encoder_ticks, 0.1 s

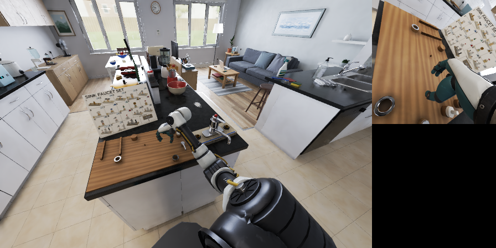R joints 26 28 97 46 -88 -24, 532 -325 73, 0 0 -100, 85 53 0, 52, tips 15 13 124, 23 80 126, 6 80 125, -10 40 66, -21 39 60. Torso joints 419. Base. Head -42 38. Camera 58 -63 624, 58 -52 -63, -67 -74 0
2340,2361,3149,2571,1050,1774,52,15,13,124,23,80,126,6,80,125,-10,40,66,-21,39,60,419,0,0,2048,1570,2485

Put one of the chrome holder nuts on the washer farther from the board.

2396,2256,3109,2509,999,1701,52,15,13,124,23,80,126,6,80,125,-10,40,66,-21,39,60,419,0,0,2048,1570,2485
